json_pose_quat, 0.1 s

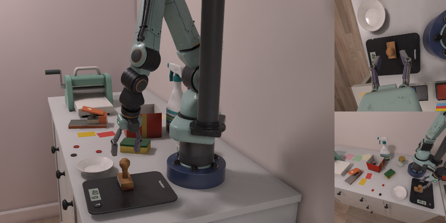R 159 143 124, 22 -27 -94, -77 -64 0, 49. Camera -141 933 469, 23 -93 -28, -97 -24 1
{"arm": {"position": [0.159, 0.143, 0.124], "rotation": [0.074, 0.890, -0.420, 0.159], "gripper": 0.049}}

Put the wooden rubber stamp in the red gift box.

{"arm": {"position": [0.160, 0.142, 0.116], "rotation": [0.074, 0.891, -0.420, 0.159]}}
